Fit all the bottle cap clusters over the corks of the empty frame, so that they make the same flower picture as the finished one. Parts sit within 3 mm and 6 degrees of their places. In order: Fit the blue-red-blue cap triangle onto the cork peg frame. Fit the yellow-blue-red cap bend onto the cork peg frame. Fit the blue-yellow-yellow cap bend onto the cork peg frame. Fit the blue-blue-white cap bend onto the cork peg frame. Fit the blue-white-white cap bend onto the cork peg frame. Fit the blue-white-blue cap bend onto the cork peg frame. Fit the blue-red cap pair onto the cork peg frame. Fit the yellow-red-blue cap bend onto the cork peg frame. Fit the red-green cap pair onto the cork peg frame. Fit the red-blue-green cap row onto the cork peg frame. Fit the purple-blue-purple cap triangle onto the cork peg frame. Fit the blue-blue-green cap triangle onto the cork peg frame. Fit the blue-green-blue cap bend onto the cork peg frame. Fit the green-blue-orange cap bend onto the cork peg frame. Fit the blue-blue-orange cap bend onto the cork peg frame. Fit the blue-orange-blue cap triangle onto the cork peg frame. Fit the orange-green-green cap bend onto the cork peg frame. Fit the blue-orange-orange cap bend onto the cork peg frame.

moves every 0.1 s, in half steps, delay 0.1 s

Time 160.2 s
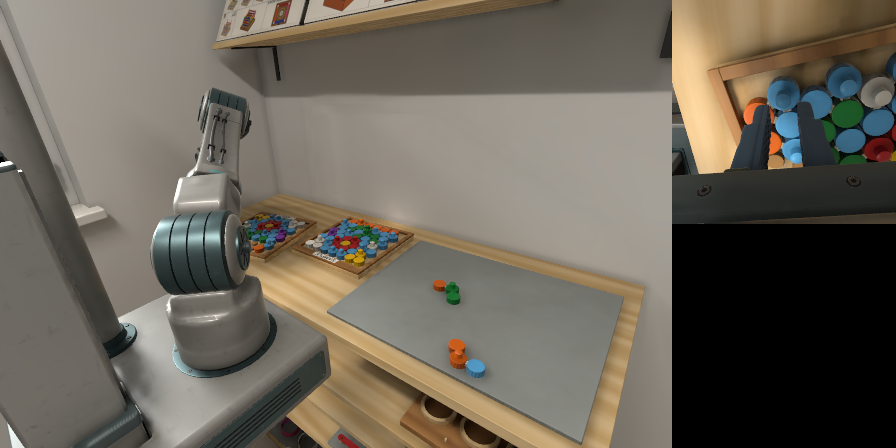C524 R398610524500600501565500576020e437515454

R607498434500538500500
R615498428500540500500
R616498426500540500500
R618500427497540500500
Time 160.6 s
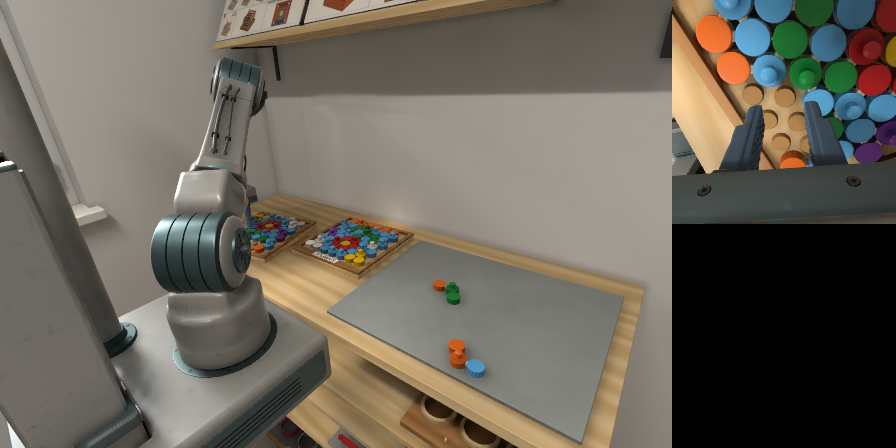C524 R418610511500600501581499559031e450501446

R618500427497540500500
R618500427498538499500
R617498429500538500500
R617500429500540500500
